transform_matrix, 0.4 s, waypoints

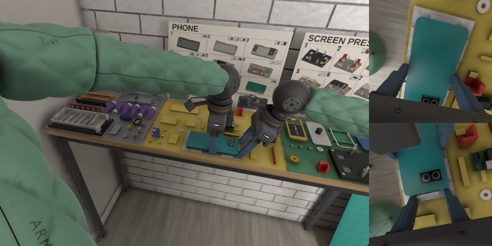R 712 290 19, -1 40 -92, 100 3 0, 47. L 706 382 25, 0 0 -100, 100 3 0, 76. Camera 189 363 488, 77 17 -62, 24 -97 3
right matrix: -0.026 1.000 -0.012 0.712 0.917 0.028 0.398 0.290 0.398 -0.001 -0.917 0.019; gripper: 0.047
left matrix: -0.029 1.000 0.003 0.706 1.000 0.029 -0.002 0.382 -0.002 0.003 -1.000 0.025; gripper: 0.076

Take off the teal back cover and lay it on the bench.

right matrix: -0.026 1.000 -0.012 0.708 0.905 0.028 0.425 0.303 0.425 0.000 -0.905 0.016; gripper: 0.046
left matrix: -0.030 1.000 0.004 0.706 1.000 0.030 -0.001 0.383 -0.002 0.004 -1.000 0.030; gripper: 0.064
